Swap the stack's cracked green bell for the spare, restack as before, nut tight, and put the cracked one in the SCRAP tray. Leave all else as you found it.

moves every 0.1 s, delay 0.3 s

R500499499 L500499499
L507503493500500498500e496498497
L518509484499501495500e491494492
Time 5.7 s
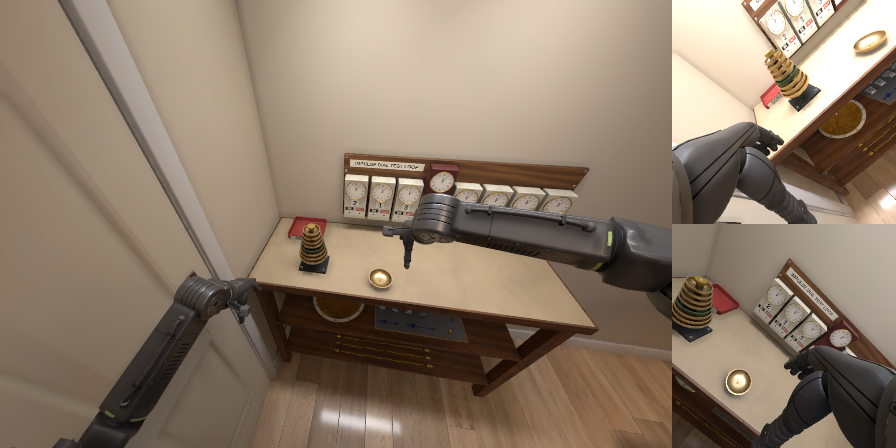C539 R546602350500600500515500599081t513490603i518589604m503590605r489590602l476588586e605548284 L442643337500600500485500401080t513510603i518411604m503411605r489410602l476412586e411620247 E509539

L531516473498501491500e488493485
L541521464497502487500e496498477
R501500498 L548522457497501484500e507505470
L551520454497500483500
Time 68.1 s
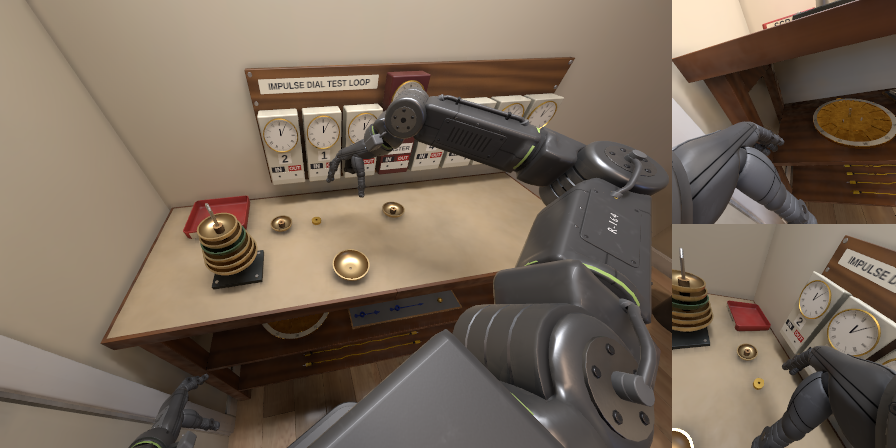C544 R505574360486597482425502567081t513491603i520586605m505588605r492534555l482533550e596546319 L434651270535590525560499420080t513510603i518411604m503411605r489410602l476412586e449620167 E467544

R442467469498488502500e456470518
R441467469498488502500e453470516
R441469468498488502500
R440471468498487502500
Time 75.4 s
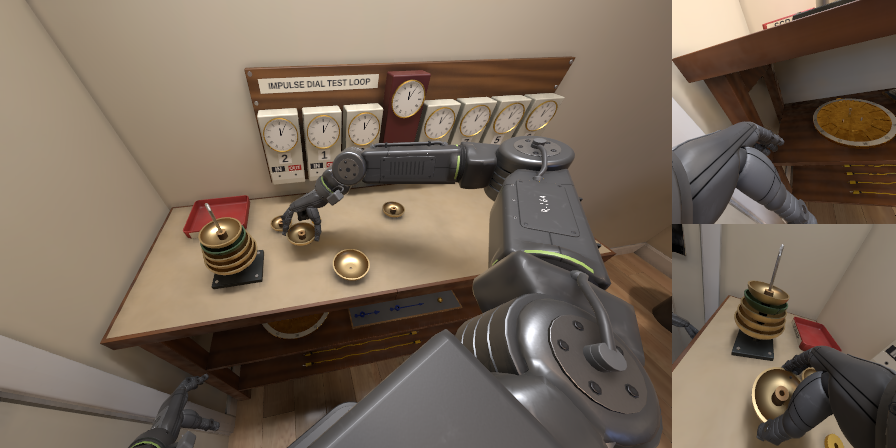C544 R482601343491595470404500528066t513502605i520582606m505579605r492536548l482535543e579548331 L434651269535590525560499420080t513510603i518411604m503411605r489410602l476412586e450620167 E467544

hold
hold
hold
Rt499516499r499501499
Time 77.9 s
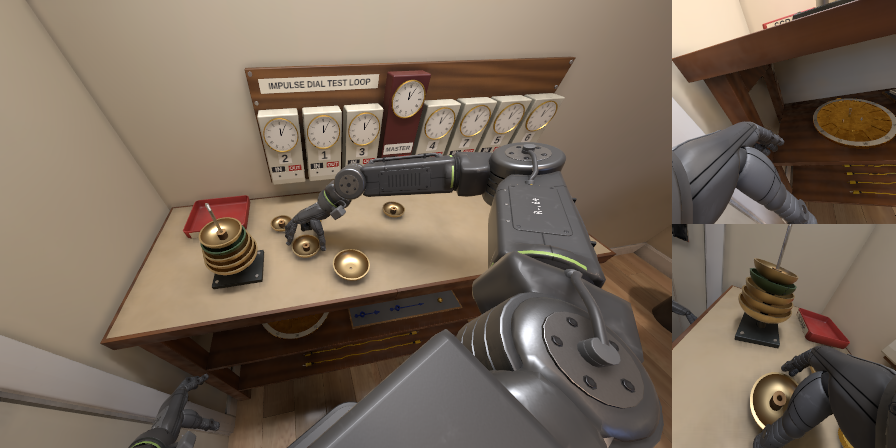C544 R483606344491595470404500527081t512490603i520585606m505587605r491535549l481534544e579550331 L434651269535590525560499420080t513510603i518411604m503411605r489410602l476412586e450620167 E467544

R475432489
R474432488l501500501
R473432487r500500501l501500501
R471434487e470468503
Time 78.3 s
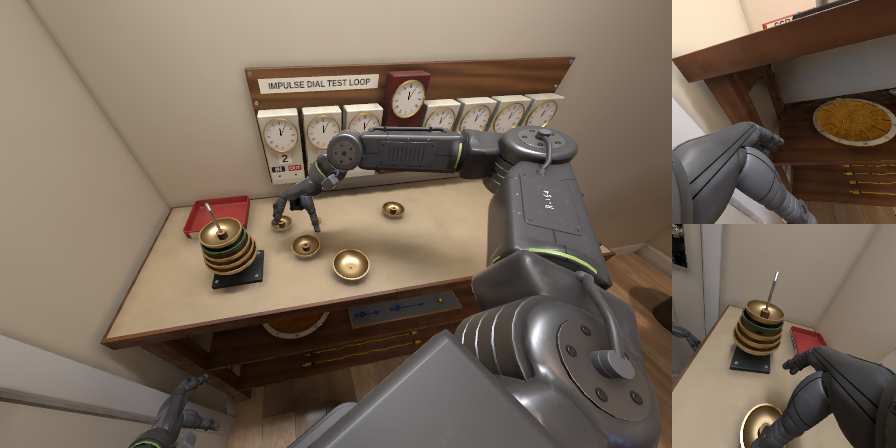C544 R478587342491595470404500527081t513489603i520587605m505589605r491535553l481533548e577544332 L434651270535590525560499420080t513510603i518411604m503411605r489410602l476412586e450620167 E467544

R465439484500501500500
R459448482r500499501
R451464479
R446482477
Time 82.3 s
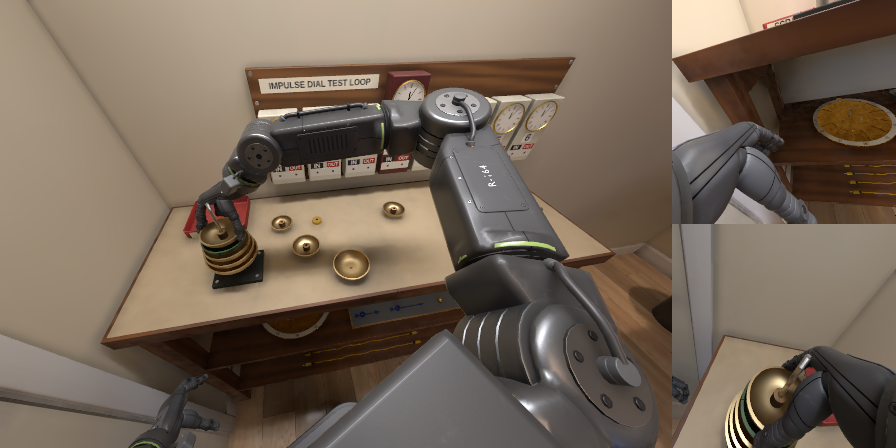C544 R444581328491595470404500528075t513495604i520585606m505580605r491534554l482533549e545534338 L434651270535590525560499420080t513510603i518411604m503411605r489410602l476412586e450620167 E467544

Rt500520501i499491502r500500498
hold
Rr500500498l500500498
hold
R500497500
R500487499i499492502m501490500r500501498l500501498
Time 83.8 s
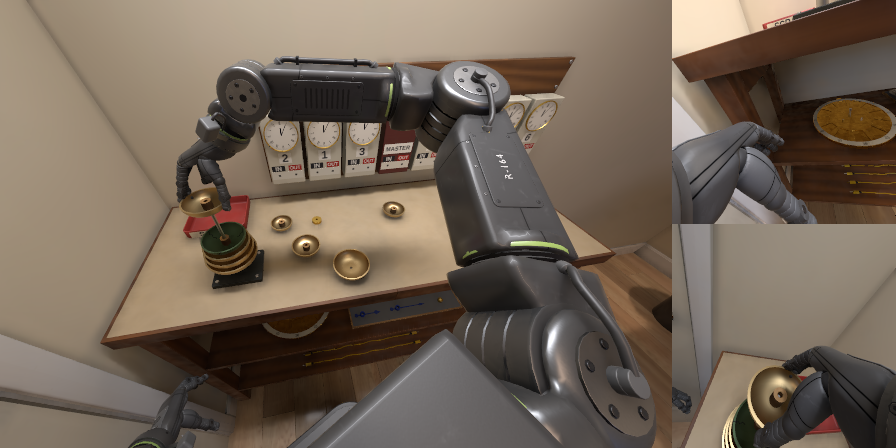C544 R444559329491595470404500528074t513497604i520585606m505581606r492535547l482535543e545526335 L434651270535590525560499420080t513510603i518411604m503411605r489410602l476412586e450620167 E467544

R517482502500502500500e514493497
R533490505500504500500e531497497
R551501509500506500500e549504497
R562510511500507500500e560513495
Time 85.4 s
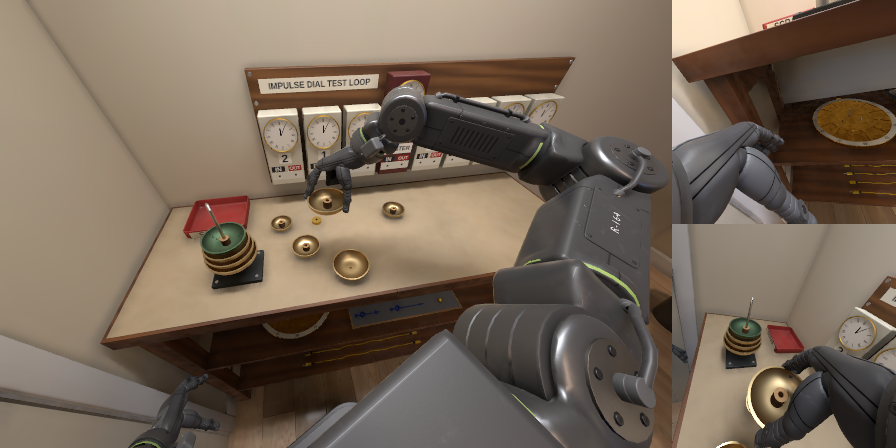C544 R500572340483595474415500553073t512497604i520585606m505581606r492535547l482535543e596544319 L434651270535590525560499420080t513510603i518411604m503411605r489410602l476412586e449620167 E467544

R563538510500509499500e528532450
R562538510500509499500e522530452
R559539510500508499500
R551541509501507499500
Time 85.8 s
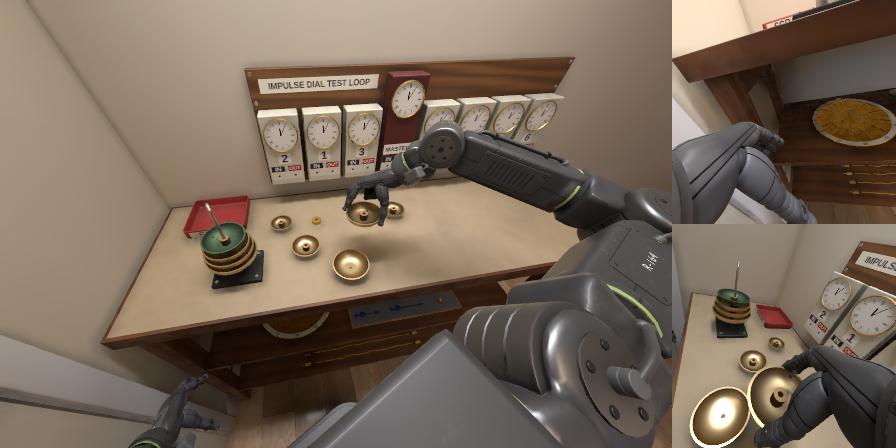C544 R520584344481595475421500561073t513497604i520585606m505581606r492536547l482535543e608556305 L434651270535590525560499420080t513510603i518411604m503411605r489410602l476412586e449620167 E467544

R536544505
R521544502
R510536500500501499500
R504526500
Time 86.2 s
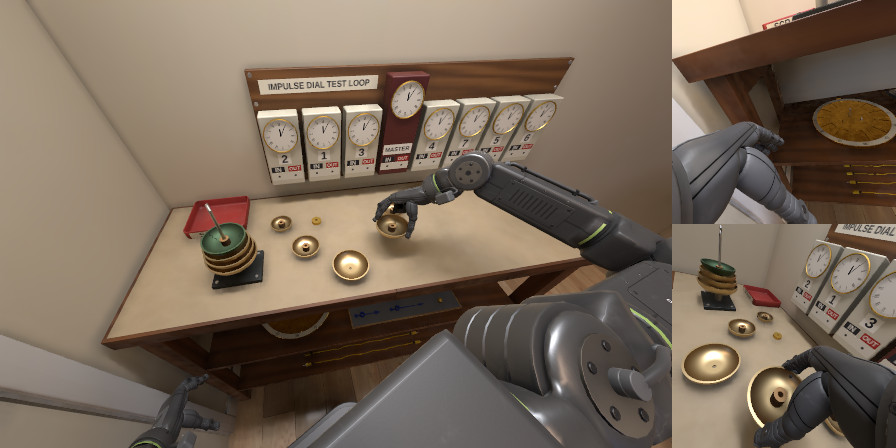C544 R538598348479595477426500568073t513497604i520585606m505581606r492536547l482535543e615565290 L434651270535590525560499420080t513510603i518411604m503411605r489410602l476412586e449620167 E467544

R501515500
hold
hold
hold
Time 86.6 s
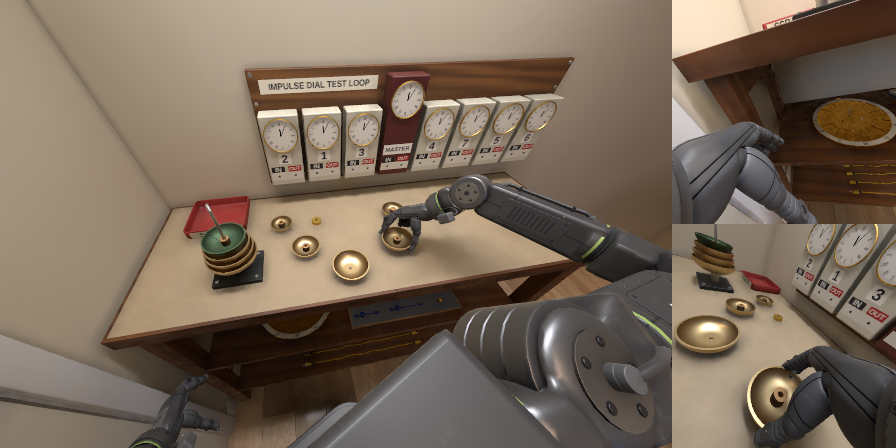C544 R542609349479595478427500568073t513497604i520585606m505581606r492536547l482535543e616566286 L434651270535590525560499420080t513510603i518411604m503411605r489410602l476412586e449620167 E467544

hold
hold
hold
R499498499
R498498499
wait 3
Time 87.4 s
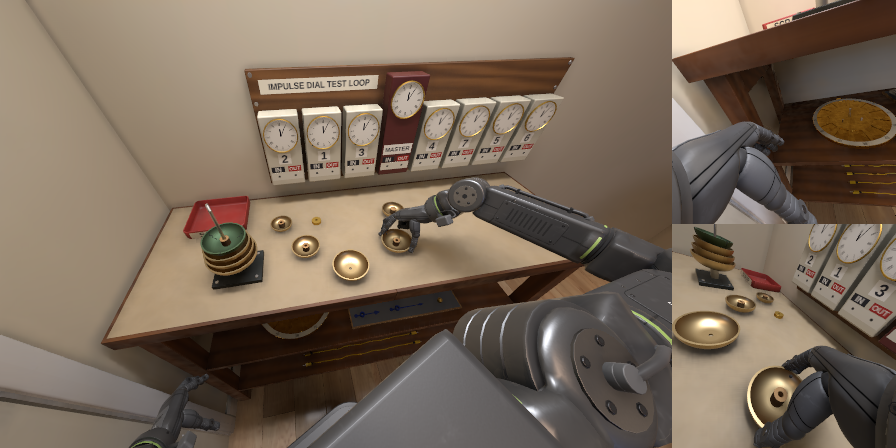C544 R542610349479595478427500569073t513497604i520585606m505581606r492536547l482535543e616566286 L434651270535590525560499420080t513510603i518411604m503411605r489410602l476412586e449620167 E467544

Rt500515501i499496501m500494500r500498501l501499501
Rt499495499i501505498m500508499
Rt499493499m501508499l501499502
Ri501503499m502508499r500498501l501499502
Rt499494499i501503499m501508499
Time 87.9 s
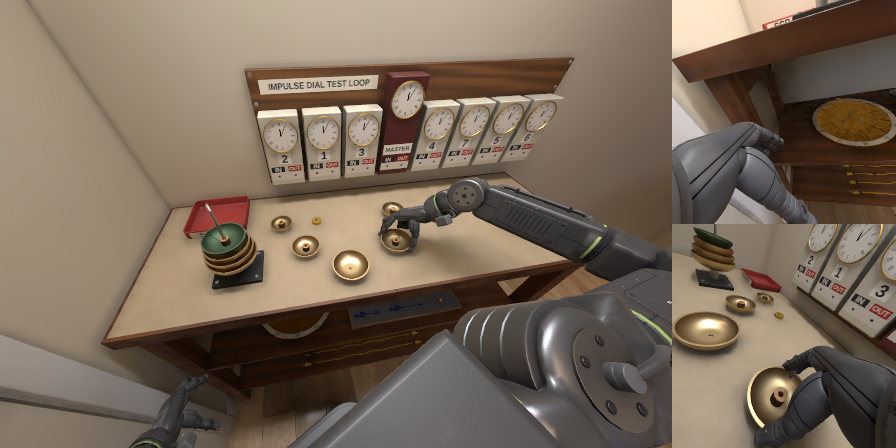C544 R542610349479595478427500569074t513497604i520586605m505581606r492535547l482534543e616565287 L434651270535590525560499420080t513510603i518411604m503411605r489410602l476412586e449620167 E467544

Rt499491497i500504499m500507499r500498501l501499501
Rt499492496i499504498m498505499
Rt500495498i498505498m498504499
Ri498507497m498503500
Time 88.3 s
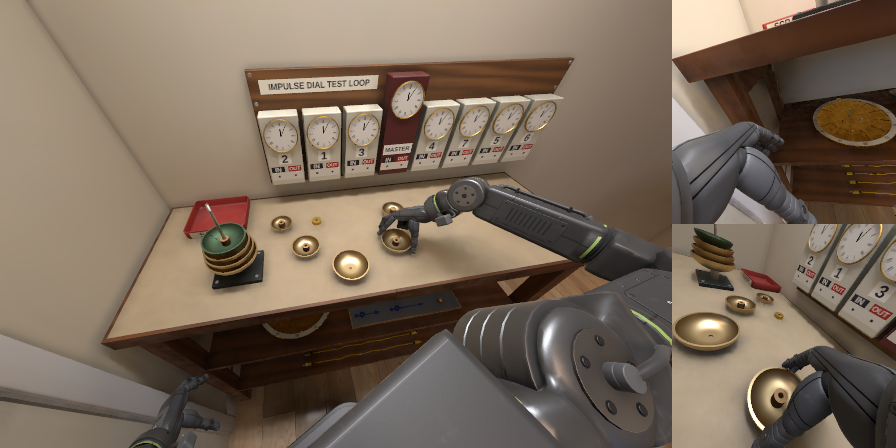C544 R542610349479595478427500569081t512488603i522588605m506592604r492533549l483533545e616565287 L434651270535590525560499420080t513510603i518411604m503411605r489410602l476412586e449620167 E467544

Rm499503500
Rt500501500i499503498m499502500
Rm500502500
Rm500501500
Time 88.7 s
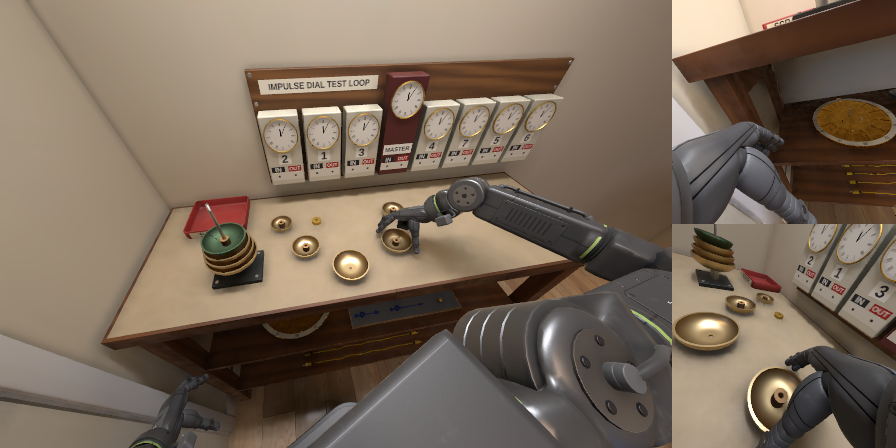C544 R542610349479595478427500569081t511482600i519595602m504598604r492532549l483532545e616565287 L434651270535590525560499420080t513510603i518411604m503411605r489410602l476412586e449620167 E467544

Ri500503499
hold
R499497499e501503498
R499483498e500504499
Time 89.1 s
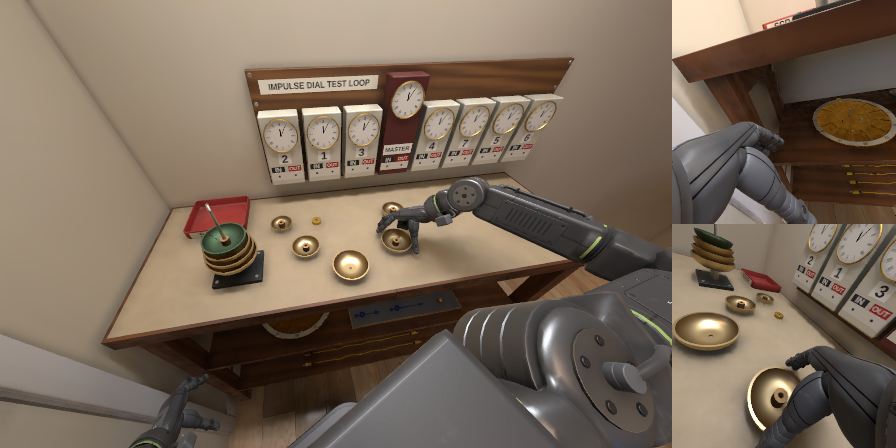C544 R542610349479595478427500569081t511483600i519594602m504600604r492532549l483532545e616565287 L434651270535590525560499420080t513510603i518411604m503411605r489410602l476412586e449620167 E467544

R496467498e500502501
R486454496500498500500e498497509
R472449494500496501500
R457452491500494501500
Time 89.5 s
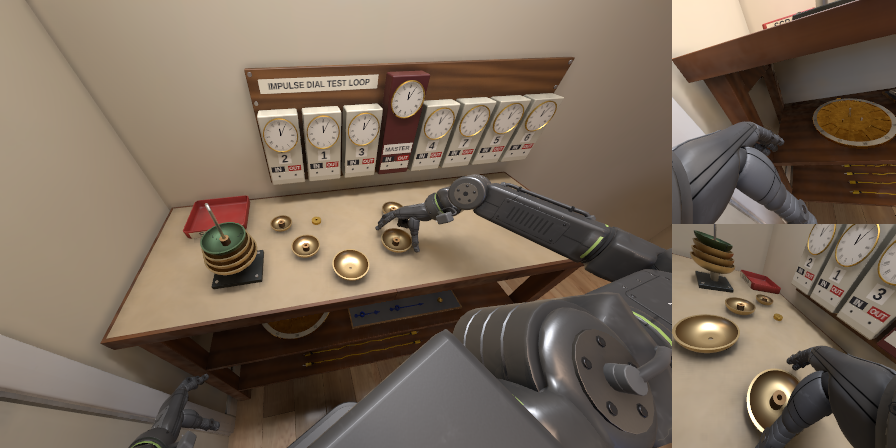C544 R542607349479595478427500569081t511483600i519598600m504600604r492532549l483532545e616566286 L434651270535590525560499420080t513510603i518411604m503411605r489410602l476412586e449620167 E467544

R447456488500493501500
R441460487500492501500
R438461486501492501500
R437462486501491501500
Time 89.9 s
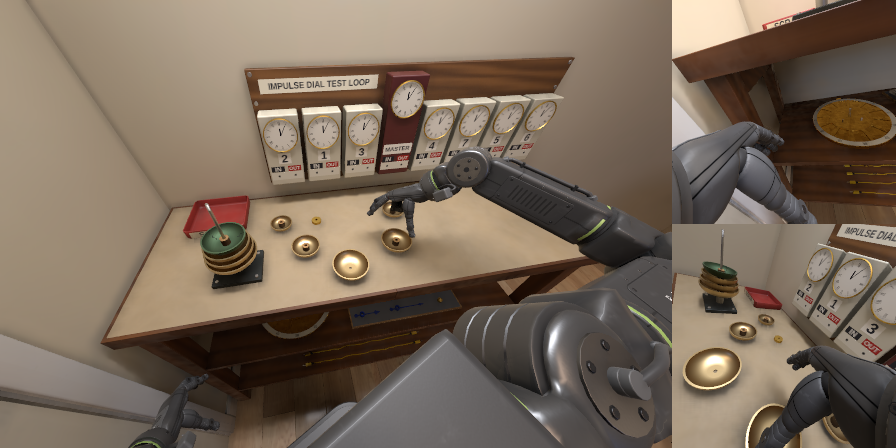C544 R533592347480595477424500565081t511483600i519598600m504600604r492532549l483532545e614564292 L434651270535590525560499420080t513510603i518411604m503411605r489410602l476412586e449620167 E467544

R437462486501491501500
R437462486500491501500
R437462486500491502500
R437462485500492502500e454462538
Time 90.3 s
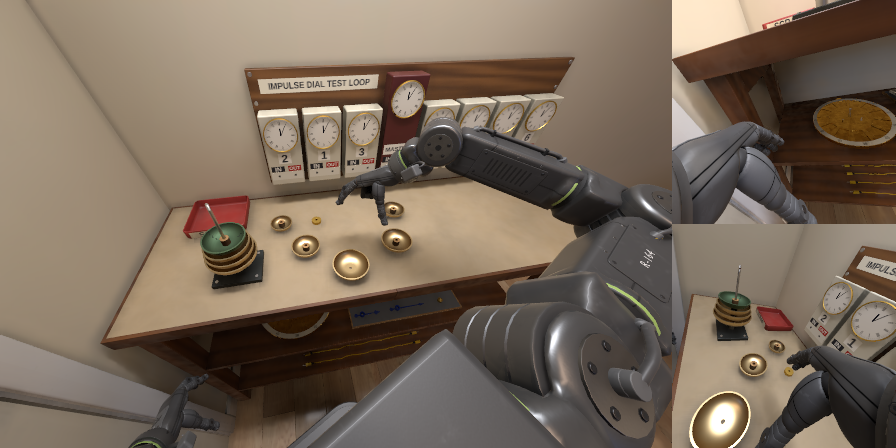C544 R514580343482595476419499558081t511483600i519598600m504600604r492532549l483532545e607555306 L434651270535590525560499420080t513510603i518411604m503411605r489410602l476412586e449620167 E467544

R438462485500492502500e452461533
R438462485501492501500e448460529
R438462485501491501500e446462525
R437464485501491502500e443465521
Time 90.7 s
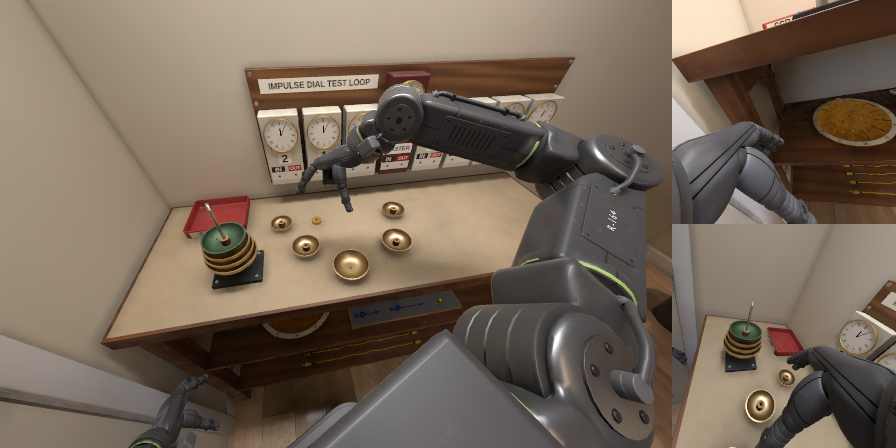C544 R494568339483595474413498550081t511483600i519598600m504600604r492532549l483532545e594544320 L434651270535590525560499420080t513510603i518411604m503411605r489410602l476412586e450620167 E467544

R436468485501492502500
R435477485500492502500
R435485485500492501500
R436495485500492501500e439486509
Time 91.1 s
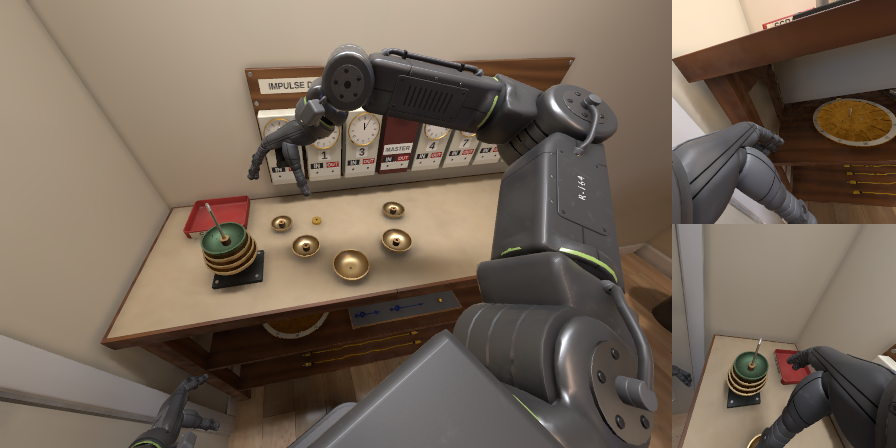C544 R474556335485595473409497541081t511483600i519598600m504600604r492532549l483532545e577532329 L434651270535590525560499420080t513510603i518411604m503411605r489410602l476412586e450620167 E467544

R440505486501493502500e443492506
R455522489501495502500e459503506
R473537493e476511506
R488548497e490516507
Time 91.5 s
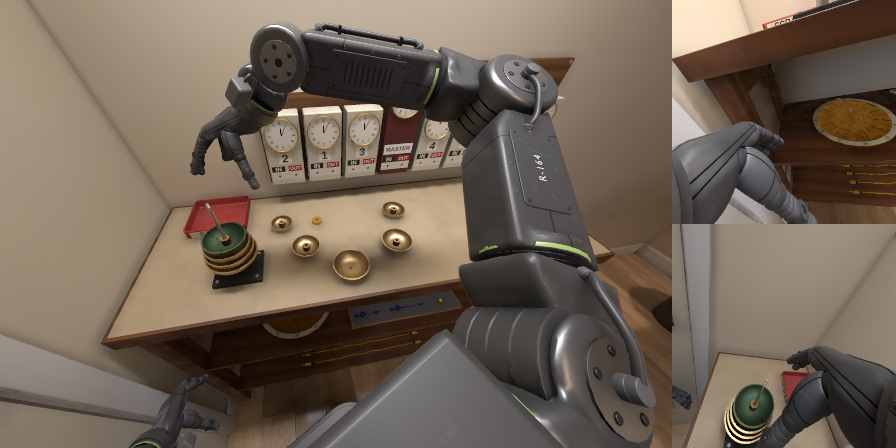C544 R453552330487595472406497533081t511483600i519598600m504600604r492532549l483532545e557524333 L434651270535590525560499420080t513510603i518411604m503411605r489410602l476412586e450620167 E467544

R497552499500499501500e497518507
R500553499
R501553499
R501551499
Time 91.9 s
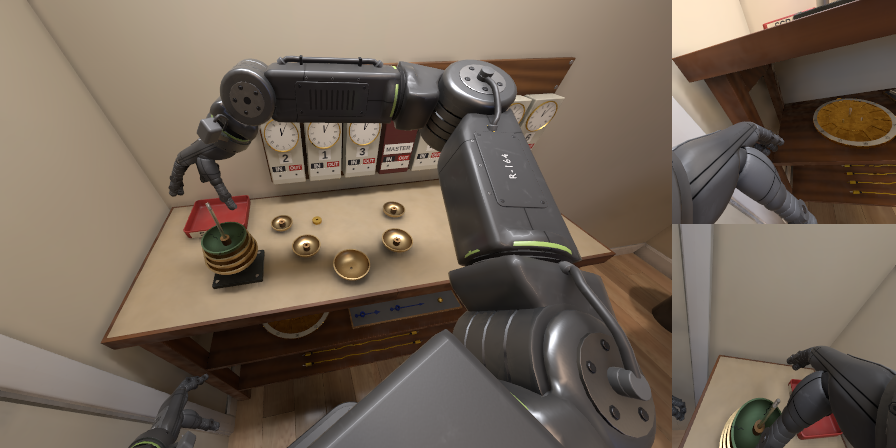C544 R444563328487595472405496529081t511483600i519598600m504600604r492532549l483532545e547526335 L434651270535590525560499420080t513510603i518411604m503411605r489410602l476412586e450620167 E467544

R501545499
R501532499
hold
hold
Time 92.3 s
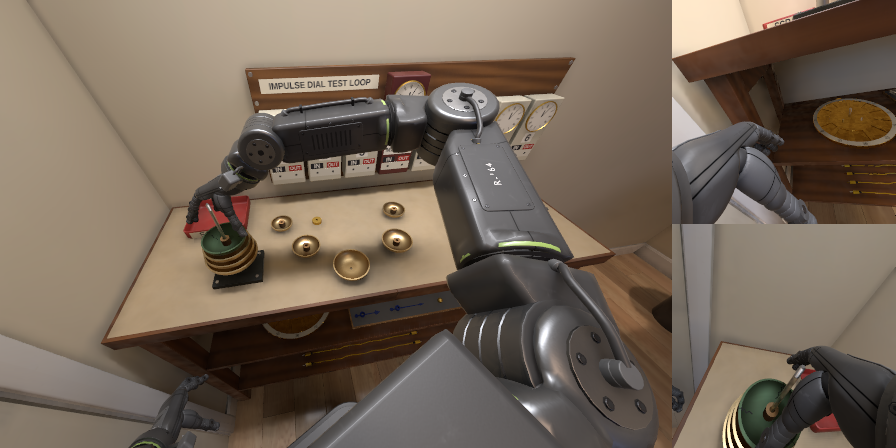C544 R444580328487595472404495529081t511483600i519598600m504600604r492532549l483532545e547532337 L434651269535590525560499420080t513510603i518411604m503411605r489410602l476412586e450620167 E467544

hold
hold
hold
hold
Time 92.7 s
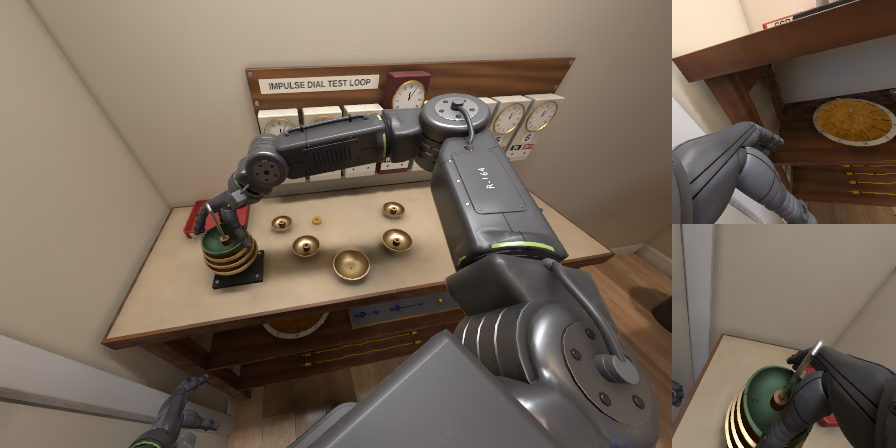C544 R444586328487595472404495529081t511483600i519598600m504600604r492532549l483532545e546536338 L434651269535590525560499420080t513510603i518411604m503411605r489410602l476412586e450620167 E467544

hold
R501500499
R502500499
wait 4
Rt501512504i501483505m502485501r499502506l499501505
hold
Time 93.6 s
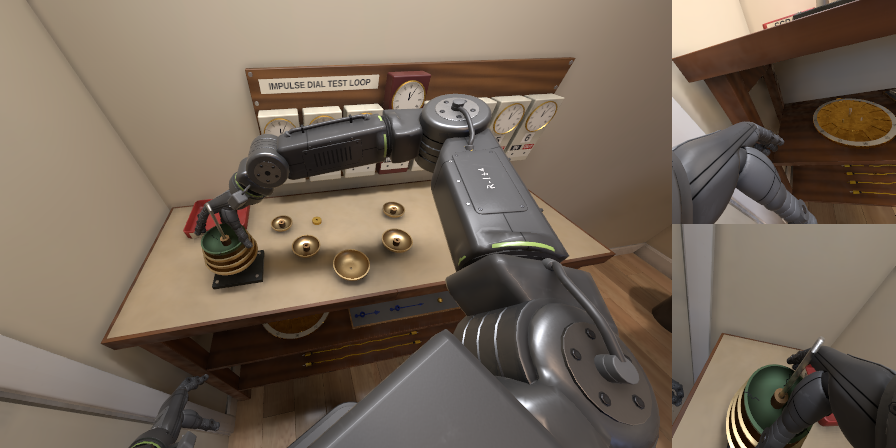C544 R444586328487595472404495529081t511483600i519598600m504600604r492532549l483532545e547536338 L434651270535590525560499420080t513510603i518411604m503411605r489410602l476412586e450620167 E467544

Rt501507503i501486503m501489501
Ri500496501m500494500
Rm500494500
Rt500505502m500499500
Rt500513504i499490502m500496501l501500499
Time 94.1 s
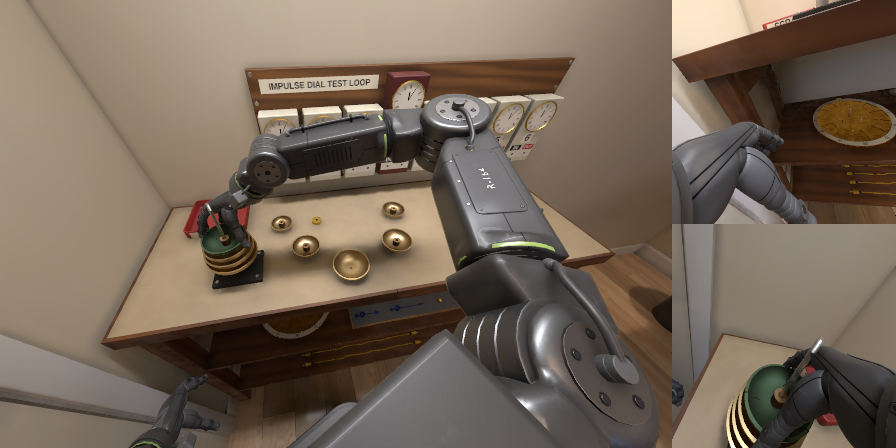C544 R444586328487595472404495529081t512487602i520587604m505586605r491534555l482533550e547536338 L434651270535590525560499420080t513510603i518411604m503411605r489410602l476412586e450620167 E467544

Rt500522505i499485502m500491501r500500498l501500498
Rt500530504i499482502m500486500
Rt500529504r500500498l501500498
Rr500500498l500500498
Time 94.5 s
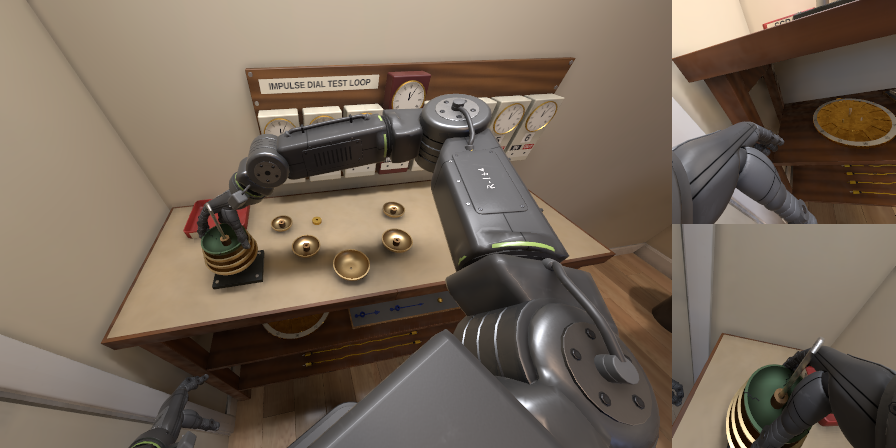C544 R444586328487595472404495529081t513488603i520586604m505584605r491534555l482533550e547536338 L434651270535590525560499420080t513510603i518411604m503411605r489410602l476412586e450620167 E467544

Ri498482502r500500498
Rr500500498l500500498
hold
Rr500500498l501501498
hold
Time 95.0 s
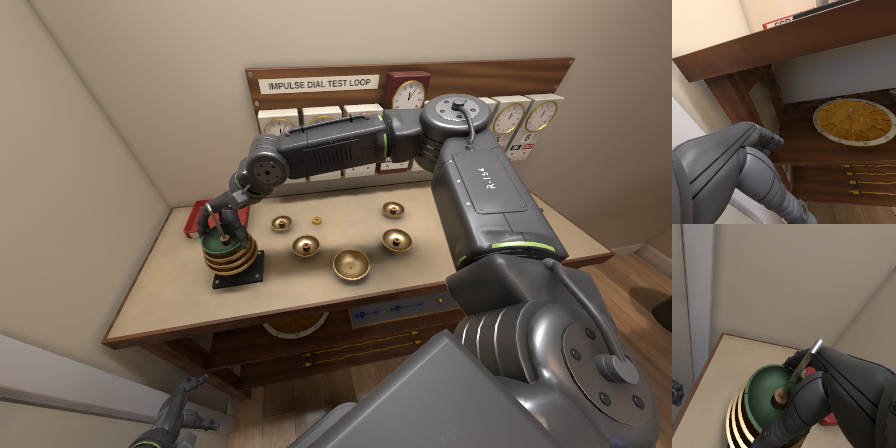C544 R444586328487595472404495529081t512490603i521585604m505583605r491534551l482533547e547536338 L434651270535590525560499420080t513510603i518411604m503411605r489410602l476412586e450620167 E467544

Rr500501498l500500498
R500498499
R500488499
R500476499e501488497
R500460499t501526504r500501499l500501499e501482495
R500448499e501479494
R500441499e500478493
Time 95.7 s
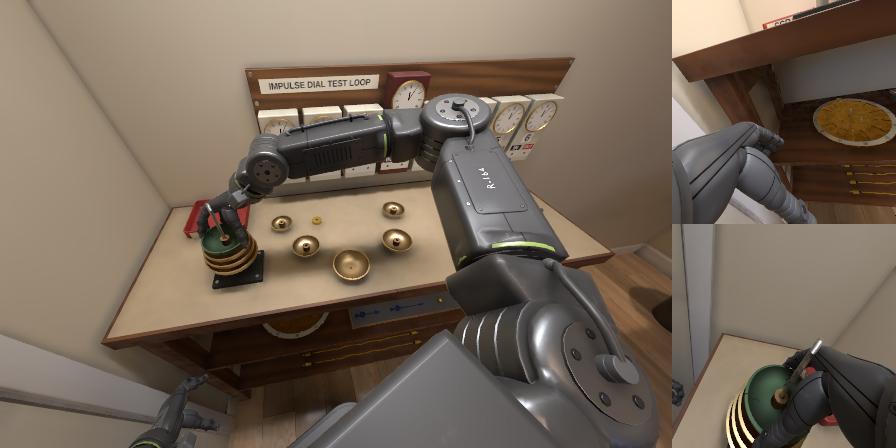C544 R444585328487595472404496529081t512490603i521585604m505583605r492534549l482534544e547536338 L434651270535590525560499420080t513510603i518411604m503411605r489410602l476412586e450620167 E467544

R500437499
R501437499
R501440498
R501451498
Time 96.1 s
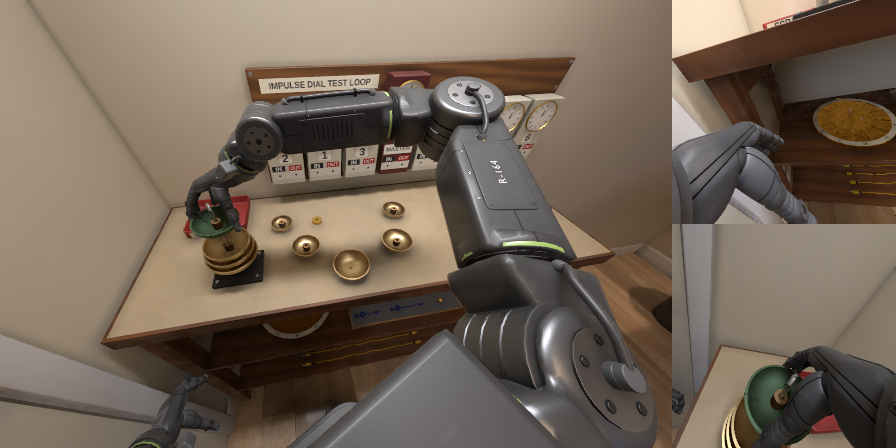C544 R444571328487595472404495529081t512489603i520584605m505582605r492535548l482535543e547530336 L434651269535590525560499420080t513510603i518411604m503411605r489410602l476412586e450620167 E467544

R501464499
R505475501500501500500
R512484505e509494497
R528492514500504500500e525500498
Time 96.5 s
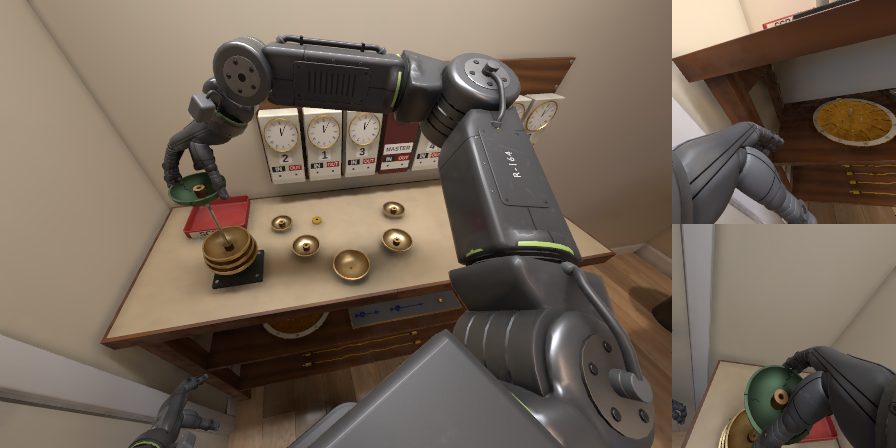C544 R444553328487595472404495529081t512489603i520584605m505582605r492535548l482535543e547524334 L434651269535590525560499420080t513510603i518411604m503411605r489410602l476412586e450620167 E467544

R544500522500506500500e540507498
R554512527500507500500e551516498
R558524529500508500500e554523497
R557535528500508500500e554528495
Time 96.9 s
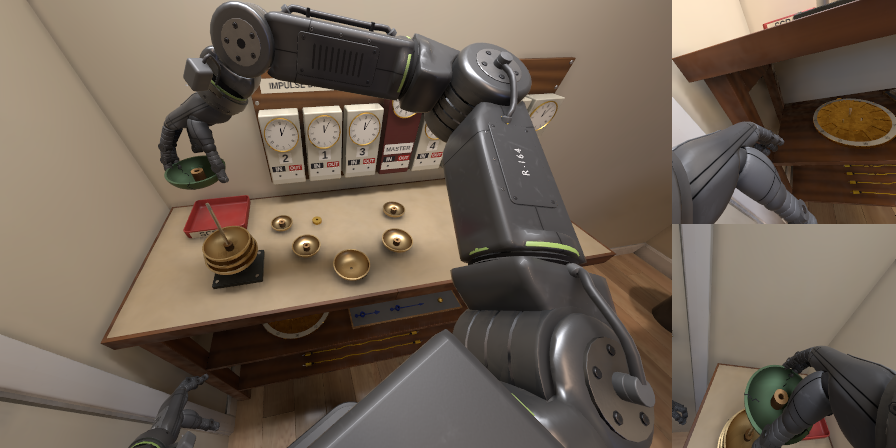C544 R447547330487595472405496530081t512489603i520584605m505582605r492535548l482535543e549522333 L434651270535590525560499420080t513510603i518411604m503411605r489410602l476412586e450620167 E467544

R555541527500508499500e551529492
R553544526500508499500e549530489
R552545525500508499500t502527504r500501499e546529486
R552546525500508499500
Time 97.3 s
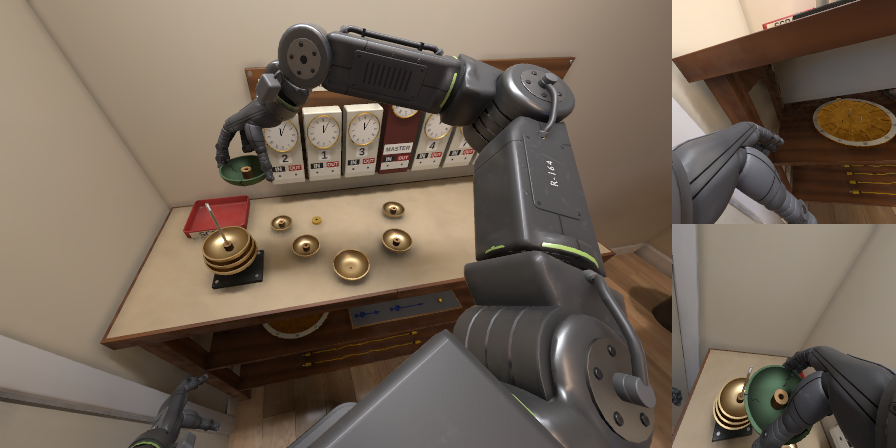C544 R464553339484595473408495539081t512489603i520584605m505582605r492535548l482535543e566528332 L434651269535590525560499420080t513510603i518411604m503411605r489410602l476412586e450620167 E467544

R552546525500508500500
R552546525500508500500
R552546525500508499500
R552545525500508499500
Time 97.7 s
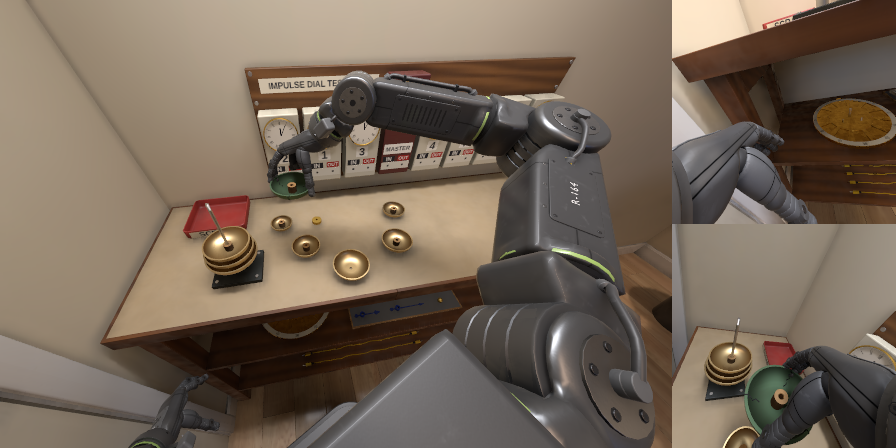C544 R481567348481595475412495547081t512490603i520584605m505582605r492536547l482535543e581538328 L434651269535590525560499420080t513510603i518411604m503411605r489410602l476412586e450620167 E467544

R552545525501508499500
R549547524501508499500
R544548521501507499500
R531548514
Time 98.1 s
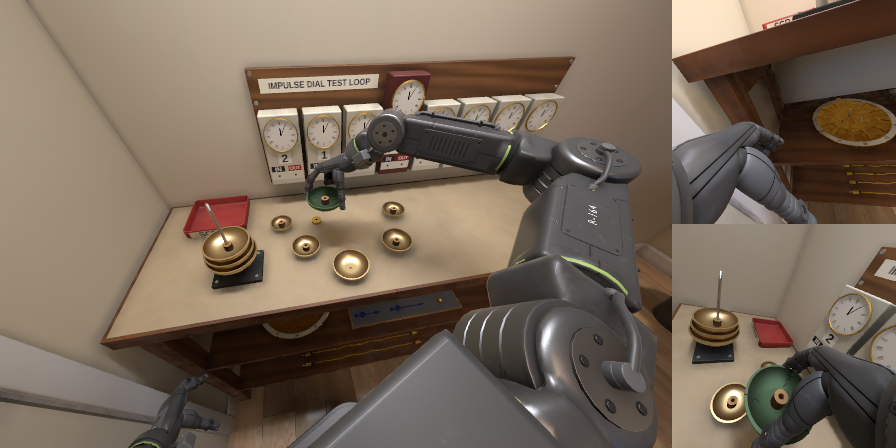C544 R497582357479595476416495554081t512490603i520584605m505582605r492536547l482535543e593547322 L434651269535590525560499420080t513510603i518411604m503411605r489410602l476412586e449620167 E467544

R519547508
R509539503
R503528500500501500500
R501515499
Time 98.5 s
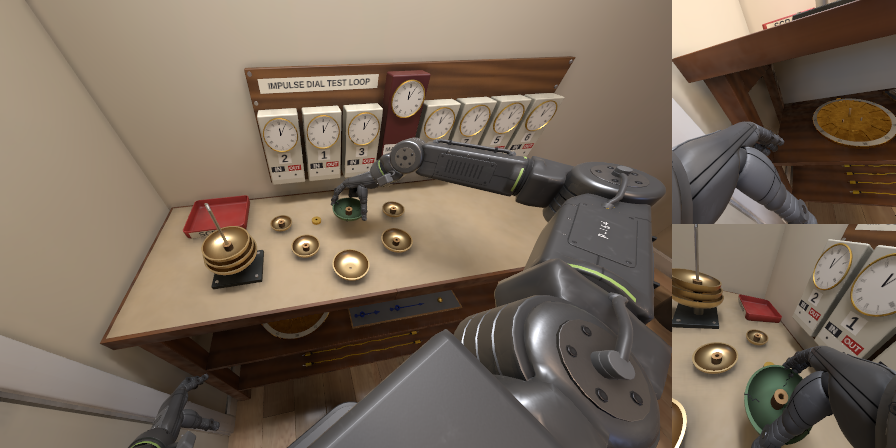C544 R511598364478595478421495561081t512490603i520584605m505582605r492536547l482535543e599552316 L434651270535590525560499420080t513510603i518411604m503411605r489410602l476412586e449620167 E467544

hold
hold
hold
hold
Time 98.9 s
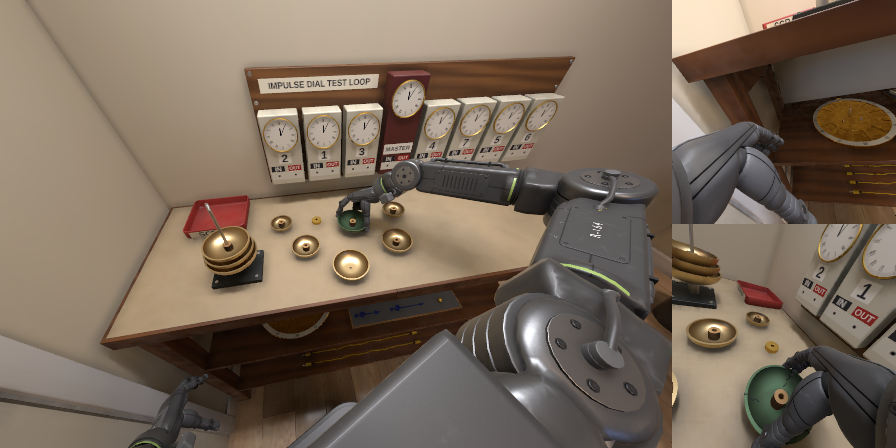C544 R514609365478595478421495561081t512490603i520584605m505582605r492536547l482535543e599554316 L434651270535590525560499420080t513510603i518411604m503411605r489410602l476412586e449620167 E467544

hold
hold
R499498498t502525504i497482502
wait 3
Rt502502501i500502500m500506500r500498501l501499502
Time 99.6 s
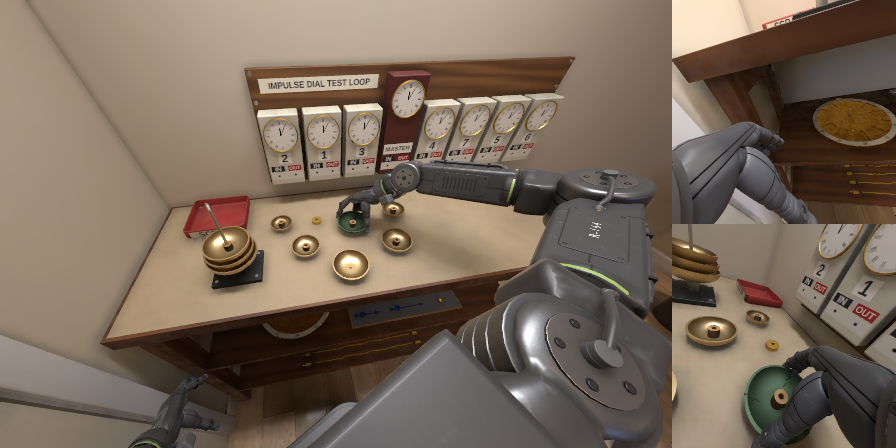C544 R514610365477595478421495562081t512490603i520584605m505582605r492536547l482535543e599554316 L434651270535590525560499420080t513510603i518411604m503411605r489410602l476412586e449620167 E467544

Rt501490496i501510497m500510499
Rt501487494i502510496m501510498r500498501l501499502
Rt500487494i502510496m501510498r500498501l501498501
Rt500497499i500505498m500507499r500498501
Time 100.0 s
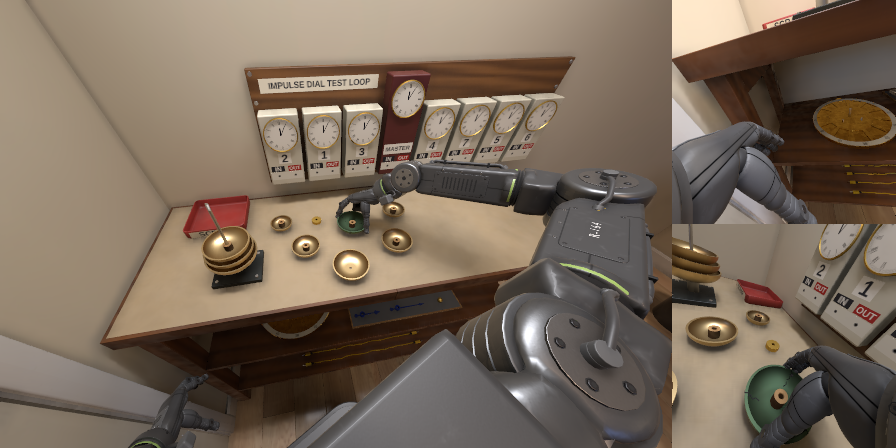C544 R513610365477595478421495562081t514489603i520587604m505585606r492535548l482534544e599554316 L434651270535590525560499420080t513510603i518411604m503411605r489410602l476412586e449620167 E467544

Rt500503501i498500500m499505499r500498501
Rt500504502i498500501m498503500
Ri498499501
hold
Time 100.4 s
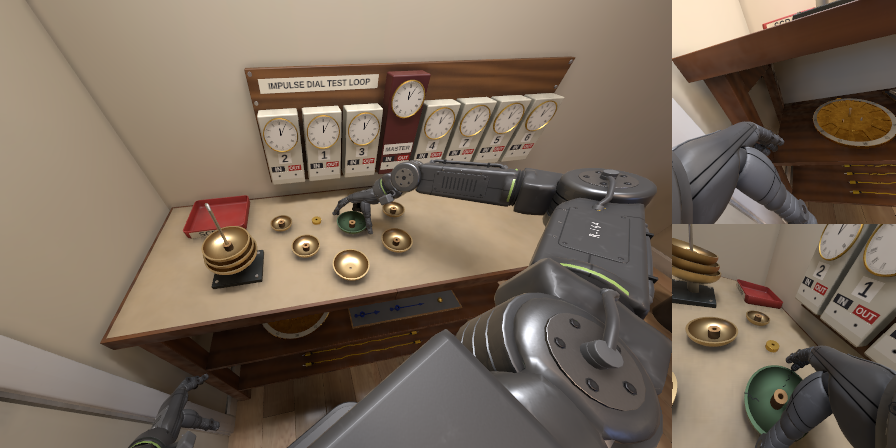C544 R513609365477595478421495562081t515480600i521598600m505597604r492532549l483532545e599554316 L434651270535590525560499420080t513510603i518411604m503411605r489410602l476412586e449620167 E467544

Ri499500500
hold
hold
R499485498
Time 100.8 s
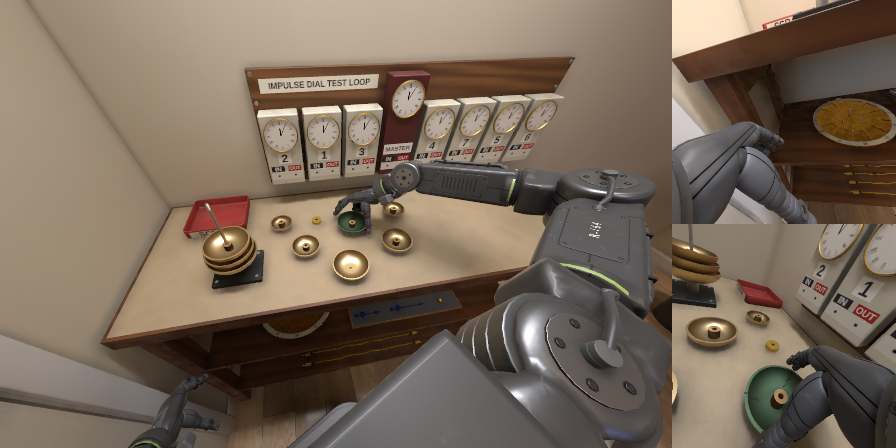C544 R513609365477595478421495562081t514482601i518597601m503599604r492532550l483532545e599554316 L434651270535590525560499420080t513510603i518411604m503411605r489410602l476412586e449620167 E467544

R499471495500499500500
R498465482500495499500
R497470466500491499500
R496483451500486499500
R495495442500484499500
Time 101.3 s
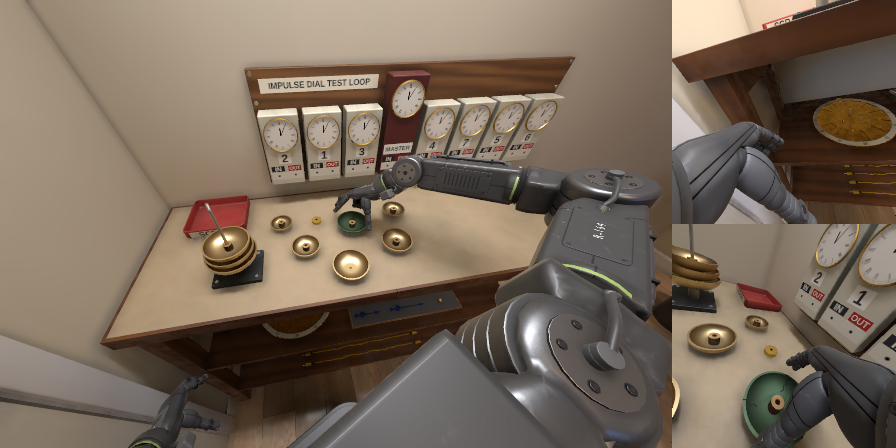C544 R513604365477595478421495561081t514482601i518595602m503599604r492532550l483532545e600553316 L434651270535590525560499420080t513510603i518411604m503411605r489410602l476412586e449620167 E467544

R495504436499482499500
R495507435499481499500
R495508439499482499500
R495507448499485499500
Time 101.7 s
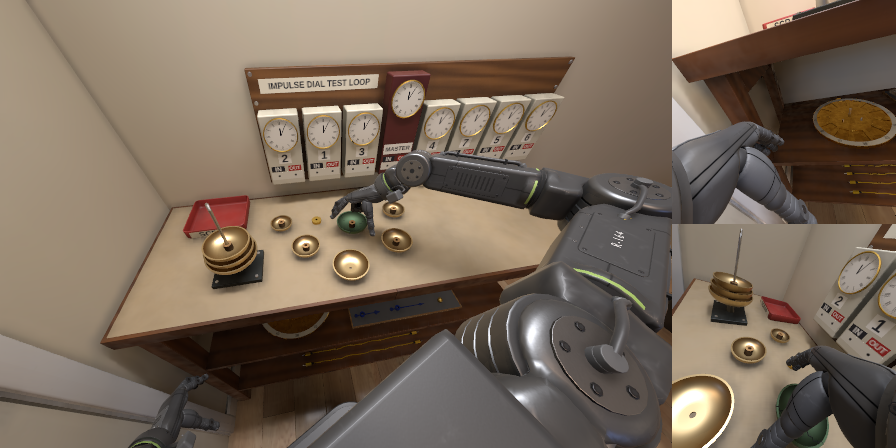C544 R512599350482595476413496549081t515482601i518596601m503599604r492532550l483532545e603554312 L434651270535590525560499420080t513510603i518411604m503411605r489410602l476412586e449620167 E467544

R497505464499490499500
hold
hold
hold
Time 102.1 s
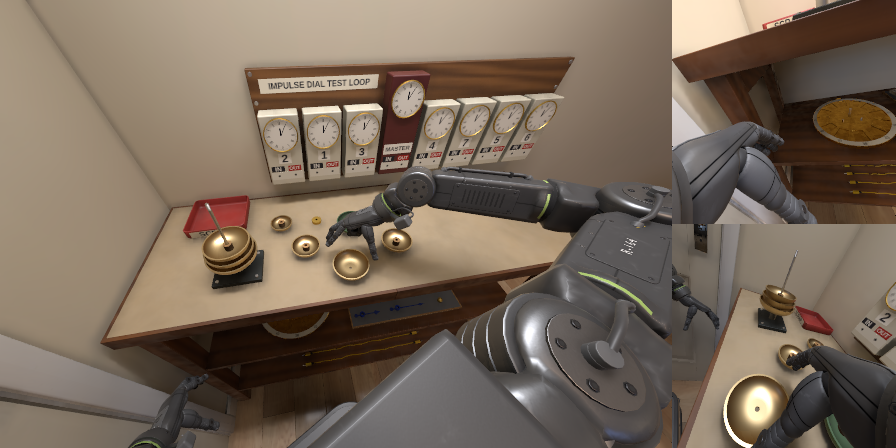C544 R511602332488595473406498533081t515482601i518596601m503599604r492532550l483532545e606555308 L434651270535590525560499420080t513510603i518411604m503411605r489410602l476412586e449620167 E467544

hold
hold
hold
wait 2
R500500499
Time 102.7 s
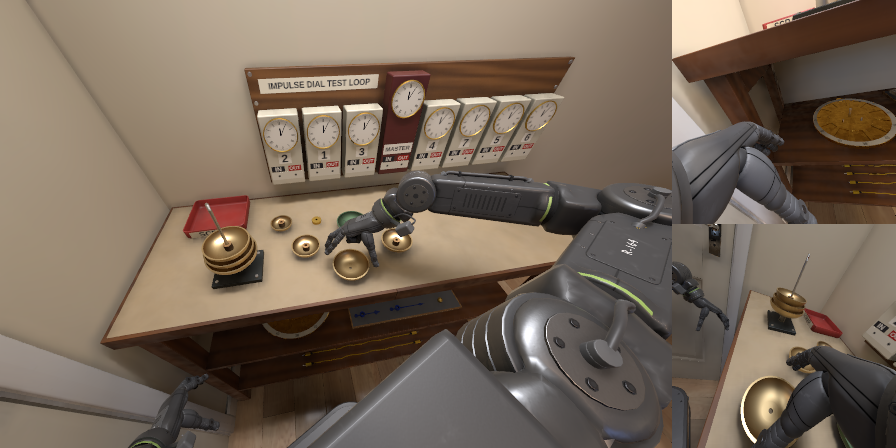C544 R511602329489595472405498530081t515482601i518596601m503599604r492532550l483532545e606555307 L434651270535590525560499420080t513510603i518411604m503411605r489410602l476412586e449620167 E467544

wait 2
R499508499
R498516499500499501500
R498522499
R499522499
R500516499500500500500
hold
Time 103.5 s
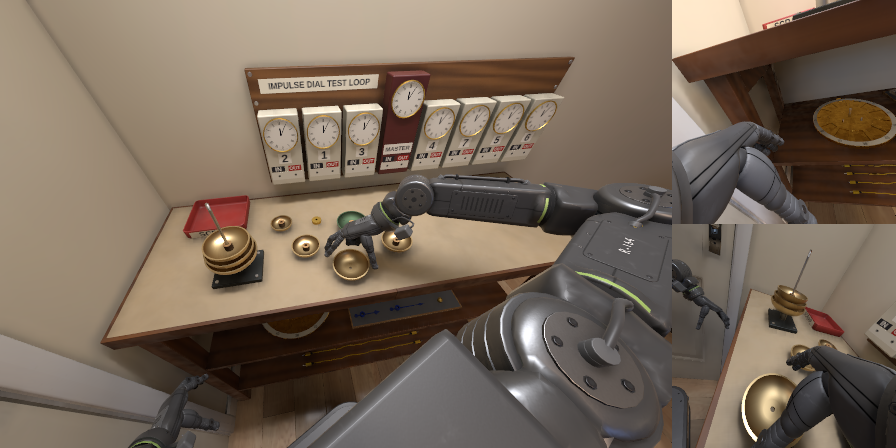C544 R511605329489595471404498530081t515482601i518596601m503599604r492532550l483532545e606555308 L434651270535590525560499420080t513510603i518411604m503411605r489410602l476412586e449620167 E467544

hold
R500501499
hold
hold
